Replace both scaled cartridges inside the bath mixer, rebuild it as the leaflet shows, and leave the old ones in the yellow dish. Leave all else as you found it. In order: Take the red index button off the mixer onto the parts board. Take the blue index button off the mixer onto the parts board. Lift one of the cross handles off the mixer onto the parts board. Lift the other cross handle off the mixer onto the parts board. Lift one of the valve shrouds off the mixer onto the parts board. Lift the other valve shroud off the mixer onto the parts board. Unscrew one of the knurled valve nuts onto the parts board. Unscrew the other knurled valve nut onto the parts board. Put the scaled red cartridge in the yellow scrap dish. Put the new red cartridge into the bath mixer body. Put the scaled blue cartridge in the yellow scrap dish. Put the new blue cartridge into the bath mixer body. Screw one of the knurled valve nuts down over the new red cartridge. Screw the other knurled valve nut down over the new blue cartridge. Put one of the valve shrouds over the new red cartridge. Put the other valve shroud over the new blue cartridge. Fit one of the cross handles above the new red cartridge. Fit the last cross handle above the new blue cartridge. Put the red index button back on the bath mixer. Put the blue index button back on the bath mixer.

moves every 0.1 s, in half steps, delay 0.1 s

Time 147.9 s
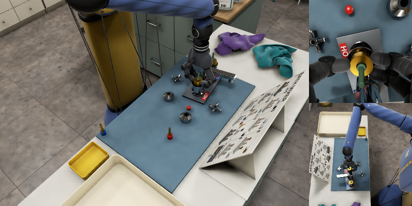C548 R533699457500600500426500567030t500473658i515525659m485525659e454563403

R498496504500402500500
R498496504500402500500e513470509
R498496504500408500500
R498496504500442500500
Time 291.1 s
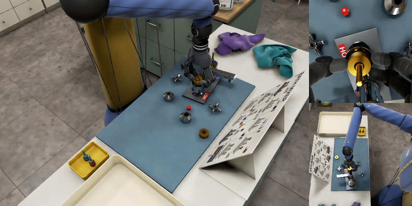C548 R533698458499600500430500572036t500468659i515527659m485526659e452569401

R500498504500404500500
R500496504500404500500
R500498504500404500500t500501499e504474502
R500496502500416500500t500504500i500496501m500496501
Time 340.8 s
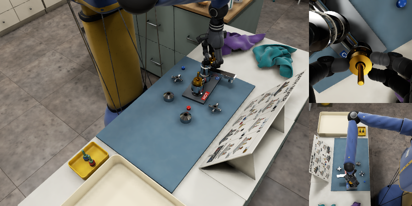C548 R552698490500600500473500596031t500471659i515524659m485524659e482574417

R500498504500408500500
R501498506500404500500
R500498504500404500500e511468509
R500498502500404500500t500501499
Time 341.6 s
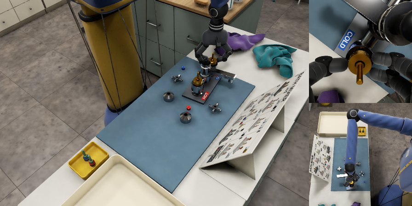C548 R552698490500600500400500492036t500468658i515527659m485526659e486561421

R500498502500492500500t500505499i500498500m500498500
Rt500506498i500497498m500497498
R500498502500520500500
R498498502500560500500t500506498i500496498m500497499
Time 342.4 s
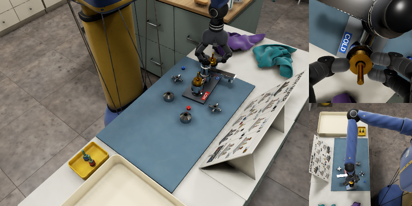C548 R553698490500600501405500531030t500472658i515525659m485523659e484565419

R496498502500596500500e489526491
R496500502500596500500
R496500504500596500500
R496498504500568500500
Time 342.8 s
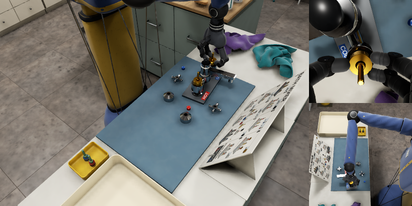C548 R553698490500600500449500586030t500472659i515525660m485523659e483572418

R496500504500528500500
hold
hold
R500498504
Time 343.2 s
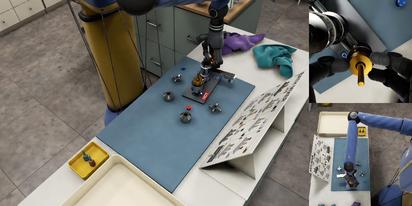C548 R553698490500600501478499597029t500472658i515524659m485523659e481575417

hold
hold
hold
R500498502
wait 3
R499498506e506492499
R497498506498494500500t500502500i500499500m500499500e509482505
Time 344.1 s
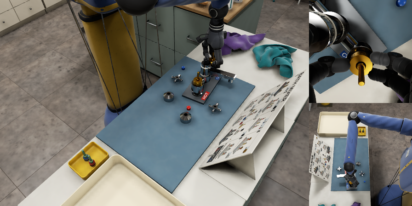C548 R553698490500600501478499597029t500472658i515524659m485524659e481575417

R499498506498460500500t500499500i500501500m500501500
R499498506500424500500t500498500i500502500m500502500
R499498506500406500500t500498500i500503500m500503500e509464505
R500498504500404500500
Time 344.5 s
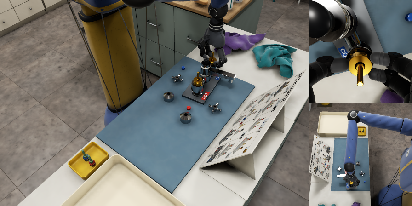C548 R552698490500600500443500582033t500470659i515525659m485525659e483571418

R500498504500404500500
R500498504500404500500
R500498504500404500500t500500499e513466513
R500498502500404500500
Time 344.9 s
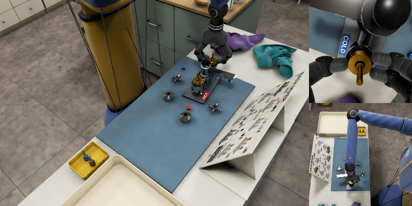C548 R552698490500600500403500523036t500469659i515527659m485527659e485563420

R500496502500416500500t500503500i500496501m500496501
R498496502500454500500t500504500i500499500m500499500
Rt500506499i500498499m500498499
Rt500507497i500497498m500498498
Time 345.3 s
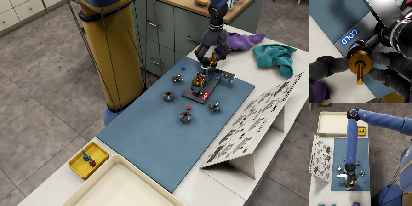C548 R552698490500600500403500475032t500471659i515525660m485525660e488557423

R500500502500514500500t500507498m500498499
R498500504500552500500
R498498502500584500500m500498500e489532489
R496500502500596500500
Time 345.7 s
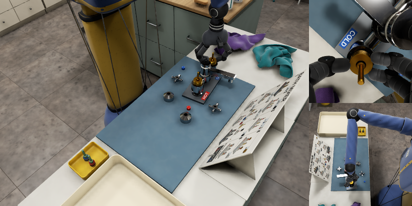C548 R553698490500600500400500500030t500472658i515525659m485524659e487559422

R496500502498600500500i500497499
R496500502498600500500e487536487
R496500504500598500500
R496500504500598500500
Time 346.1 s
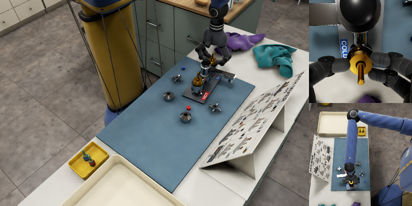C548 R553698490500600500425500567029t500472659i515525659m485524659e485566419

R496500504500598500500
R496500504498576500500t500503499i500499500e496526496
R496500504498536500500t500499500i500499500m500499500
R497500506500488500500t500498500i500502500m500501500
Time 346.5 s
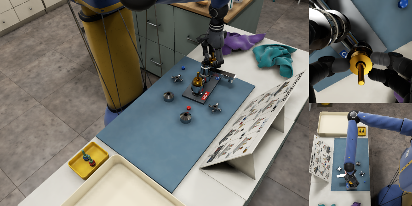C548 R553698490500600500476500597030t500472659i515525659m485524659e482572418

R496498504500442500500t500498500i500503500m500503500
R498500504500414500500e511472507
R502498504500406500500
R502498504500404500500
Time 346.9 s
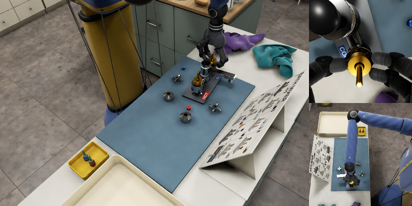C548 R552698490500600500435500576035t500469659i515527659m485526659e483569418

R498500504500404500500
R500496502500404500500e511466511
R498496502500404500500
R500496502500406498500t500504500i500499501m500500501
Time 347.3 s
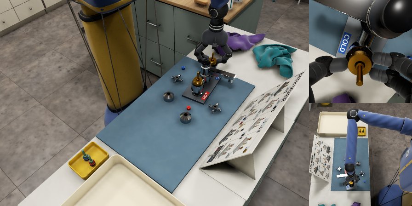C548 R552699490499600500401499514036t500469659i515527659m485526659e486562421

R500496502500434498500t500503500i500496501m500497501
hold
Rt500503499i500500499m500500499
Rt500505498i500500499m500500499
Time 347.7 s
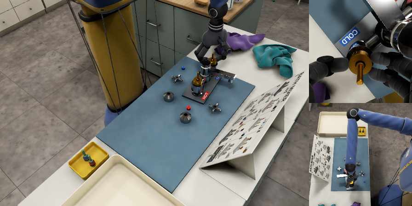C548 R552698490500600500403500475032t500470659i515525660m485524660e487557422

R500500504500530500500t500507497i500499498m500499499e498510496
R500500504500570500500i500498499
R498498502500594500500
R496498502500598500500t500506498i500496499m500497499e487540489
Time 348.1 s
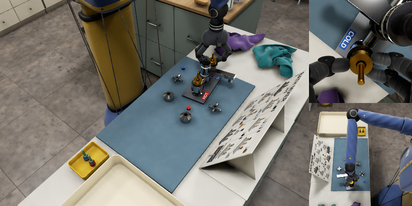C548 R553698490500600500400500509030t500472658i515526659m485524659e487559421

R496498502500598500500
R496498502500598500500
R496498502498598500500e491532491
R496498504498596502500
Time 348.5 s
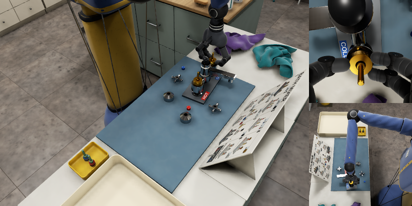C548 R553698490500600501432500573030t500472659i515525659m485524659e484567419

R496500504500590500500t500505498i500498499m500499499
R496500504500558500500t500502499i500499500m500499500
R496498504500514500500t500499500i500501500m500501500
R497498506498462500500t500498500i500503500m500502500
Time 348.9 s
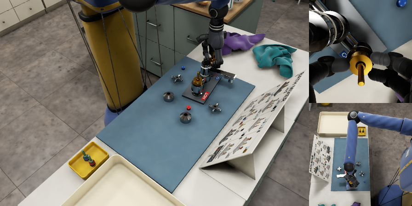C548 R553698490500600501476499597031t500471659i515525659m485524659e482573417

R499500506498424500500t500498500e511474505
R500500504500408500500m500502500
R502496504500406500500
R500496504500404500500e511466509
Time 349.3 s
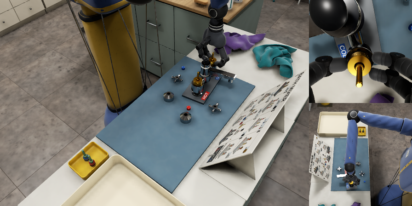C548 R552698490500600500429500570036t500468659i515528659m485526659e484569419

R500498502500404500500t500501499
R500498502500404500500
R498498502500404500500e509468509
R500496502500416500500t500502500i500496501m500497501
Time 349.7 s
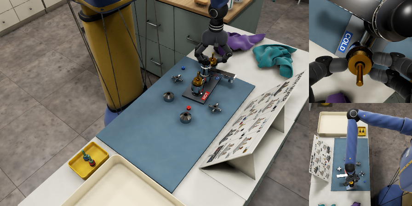C548 R552699490500600500400500505036t500469658i515528659m485526659e486561421

R500498504500454500500
Ri500499501m500500501
Rt500503499i500501499m500501500
R500498502500514500500t500504498i500499498m500500499
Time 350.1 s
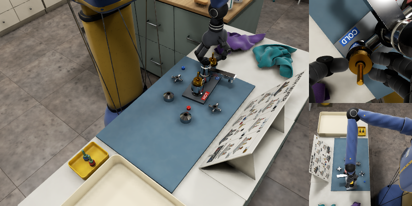C548 R552698490500600500403500475033t500470659i515526660m485525660e488557423

R500498502500550500500t500505499m500498499
R498498502500584500500t500502500i500500499m500500499e485530485
R498498502500596500500t500502499
R498500502498596500500t500503499i500499500m500499500
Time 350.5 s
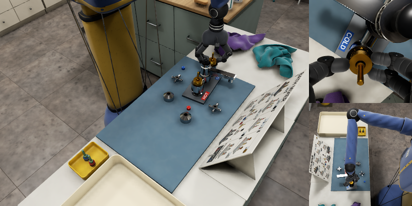C548 R553698490500600501404500528032t500471659i515526659m485525659e486562420

R498500502498596500500t500504498
R498498502500596500500t500505498i500498500m500498500
R496500502500596500500e489530491
R496500504498596500500
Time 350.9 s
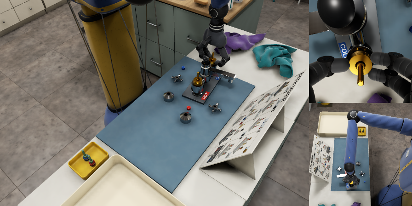C548 R553698490500600501439499579030t500471658i515525659m485524659e483569418

R499498506498576500500t500502499
R499498506500536500500t500499500i500501500m500499500
R498500504500486500500t500498500i500502500m500502500
R498500504500440500500t500498500i500503500
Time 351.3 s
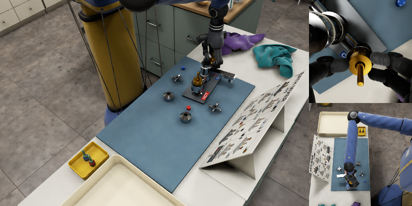C548 R552698490500600501476499597031t500470658i515525659m485524659e482573418

R498498504500414500500
R500498504500406500500m500501500e511462507
R502498504498404500500
R502496504500404498500t500501500
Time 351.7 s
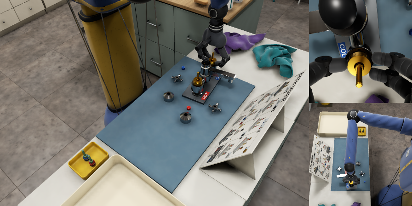C548 R552699490500600500423500564036t500468658i515527659m485526659e484568419

R500496502500404500500
R498498502500404500500e509468509
R500498504500406500500t500503500i500500501m500499501
R500496502500434500500t500506500i500496501m500497501
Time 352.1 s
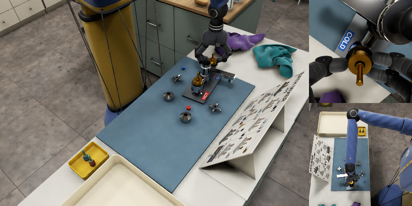C548 R552699490500600500400500496035t500469658i515527659m485526659e487560421

R500496502500472500500t500501500
Rt500501500i500501500m500500499
R498498502500502500500t500503498i500500499m500499499
Rt500505498i500499499m500498499
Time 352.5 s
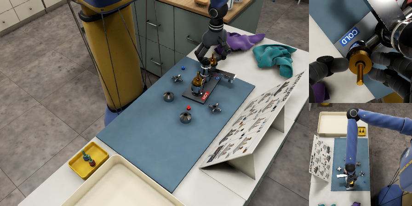C548 R552698490500600500403500475032t500470659i515526660m485524660e488557422

Rt500505498i500498499
Rt500506498i500497499m500497499
hold
R500498502500502500500t500506498i500496499m500496499
R498498502500530500500
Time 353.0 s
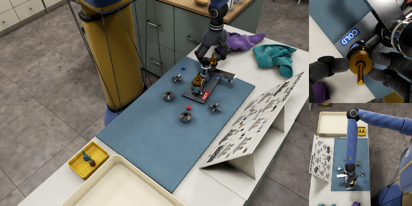C548 R552698490500600500403500476030t500472659i515525659m485523659e488557422

R498498502500570500500t500506498e489526489
R498500502500592500500
R498500502500598500500
R498498502498598500500e487538487
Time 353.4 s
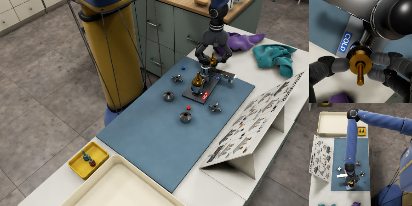C548 R553698490500600501404500527029t500472659i515525659m485523660e486562421

R498500502498598500500
R496500504498596500500
R496498502500596500500e489530491
R496500502500590500500t500505498i500498499m500498499
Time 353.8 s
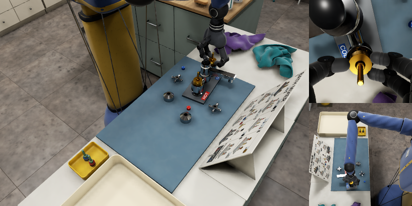C548 R553698490500600500446500584029t500471659i515524659m485522660e484570419

R496500504498556500500t500502500i500499500m500499500
R496500504498514500500t500499500i500501500m500501500
R496500504500464500500t500498500i500502500m500502500
R496500504500424500500t500497500i500503500m500503500
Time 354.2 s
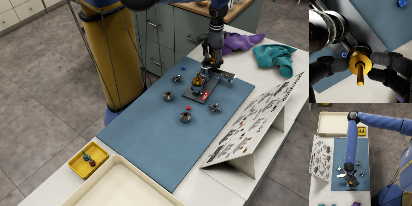C548 R553698490500600500472500596031t500470659i515525660m485523660e483573418

R500498504500408500500e509470505
R502496504500404500500
R502496504500404500500t500500499
R500498502500404500500e507468505
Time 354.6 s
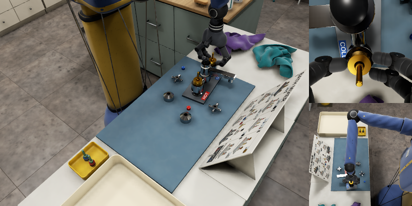C548 R552699490500600500413500549037t500468659i515528660m485526660e485566420

R500498502500404500500
R500498502500404500500t500502500m500502500
R500496502500416500500t500507500i500496500m500497500e507470507
R498498502500454500500
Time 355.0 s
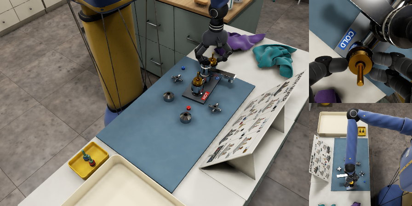C548 R552699490500600500401500488036t500469659i515528660m485527660e487560422

Rt500501500i500501500m500500501
Rt500501499i500501500m500500499
R498498504500514498500t500504498i500499499m500499499
R498498504500550498500t500506497i500497499m500497498
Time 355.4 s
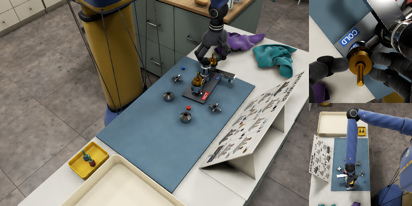C548 R552699490500600500403500477033t500471659i515526660m485525660e488557422

R498498502500584500500e489530489
R500498500500598500500t500507497i500496499m500497499
R498500502500600500500
R496500502500598500500t500506498m500497500
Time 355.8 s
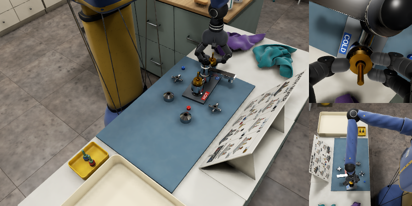C548 R553698490500600500407500536029t500472658i515525659m485523659e486562420

R496500502500598500500
R496500502500598500500e489532491
R496500502498598500500
R496500502498576500500t500503499i500499500m500499500
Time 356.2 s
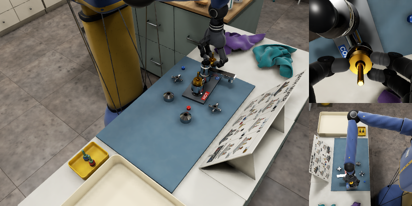C548 R553698490500600500462500593029t500472659i515524659m485522659e483572418

R494500505500536500500t500500499i500500499m500500499
R494500505500488500500t500498500i500502500m500501500
R496500504500442502500t500497500i500503500m500503500
R498500504500414500500
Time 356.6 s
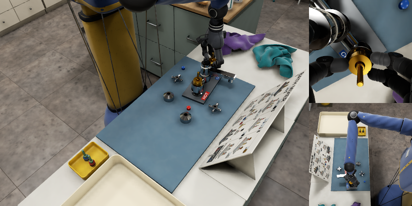C548 R552698490500600500465500594032t500470659i515525659m485523659e482573418

R500498504500406500500t500499500e509466505
R500496502498404500500
R502498504498404500500
R500498502500404500500e507468505
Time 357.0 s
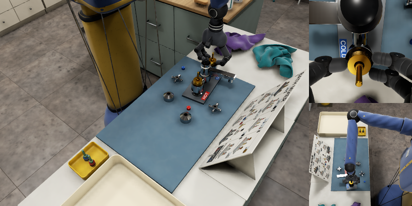C548 R552699490500600500412500548036t500468659i515527659m485525659e485566419

R500496502500404500500t500501500
R500496502500406500500t500505500i500499501m500499501
R500498504500434500500t500508500i500496501m500498501
R500498502500474500500t500502500
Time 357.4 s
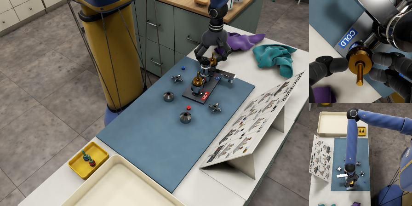C548 R552699490500600500402500481034t500470659i515527660m485525660e487559422

Rt500502499i500500499m500500499
Rt500503498i500499499m500498499
R498498502500532500500t500506497i500498498m500497498e493510495
R498498502500572500500
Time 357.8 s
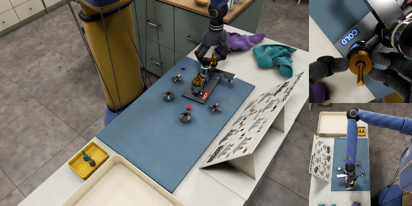C548 R552699490500600500402500478032t500471659i515526660m485524660e488558422

R498498502500592500500t500507497i500497499m500497499
R498498500500598500500e485534485
R498500502500598500500
R498500502498598500500
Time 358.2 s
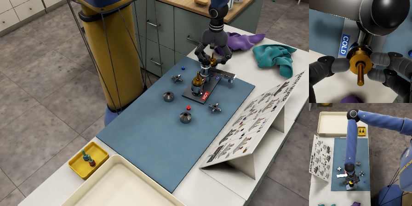C548 R553698490500600501410500544029t500472658i515524659m485523659e485564420

R496500504498598500500t500506498m500497499
R496500504500598500500e489534491
R496500504500592500500t500505499m500498500
R496498504498558500500t500502499i500499500m500499500
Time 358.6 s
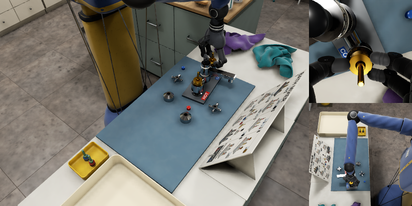C548 R553699490500600501461499592029t500472658i515524659m485523659e483571418

R496500504498514500500t500499500i500501500m500501500
R496500504500464500500t500498500i500503500m500502500
R496500504500424500500t500498500m500503500
R498498504500408500500
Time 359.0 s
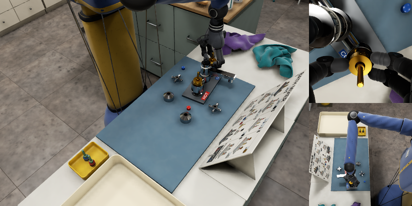C548 R552699490500600500458500591033t500470659i515526659m485525660e482572418

R503498506500406500500e511466507
R502498504500404500500
R502496504500404500500t500501499
R498498504500404500500e511468511
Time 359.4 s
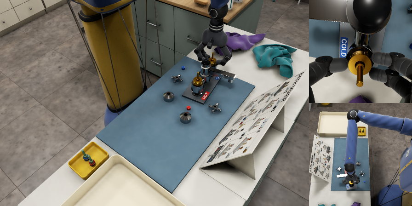C548 R552699490500600500409500540035t500469659i515527659m485526660e485565420

R498498502500404500500
R500496502500416500500t500502501i500496501m500497501
R500498502500454500500t500503500i500499500m500499500
Rt500505499i500498500m500498500
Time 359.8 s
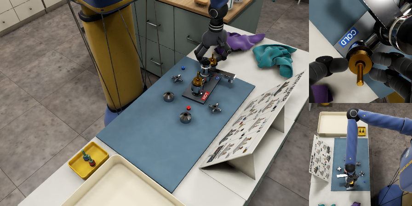C548 R552699490500600500403500476033t500470659i515525660m485525660e488558422

Rt500506497i500498498m500497498
R500498502500514500500t500506498
R498498502500550500500t500506498i500496499m500497499e491518491
R498498502500584498500m500497499
